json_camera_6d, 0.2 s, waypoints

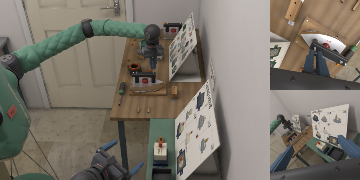R -27 217 1107, 60 -31 74, 74 56 -36, 110. L 101 -133 1831, 5 80 59, -98 16 -14, 8. Base. Camera 1151, -5 -80 -60
{"right": {"position": [-0.027, 0.217, 1.107], "rotation": [0.303, -0.767, -0.566, 0.744, 0.561, -0.362], "gripper": 0.110}, "left": {"position": [0.101, -0.133, 1.831], "rotation": [0.204, 0.573, -0.794, -0.978, 0.158, -0.138], "gripper": 0.008}, "base": [0.000, 0.000, 0.000]}

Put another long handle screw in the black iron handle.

{"right": {"position": [-0.027, 0.217, 1.107], "rotation": [0.302, -0.768, -0.565, 0.745, 0.560, -0.363], "gripper": 0.110}, "left": {"position": [0.102, -0.128, 1.834], "rotation": [0.204, 0.573, -0.794, -0.978, 0.158, -0.137], "gripper": 0.000}, "base": [0.000, 0.000, 0.000]}
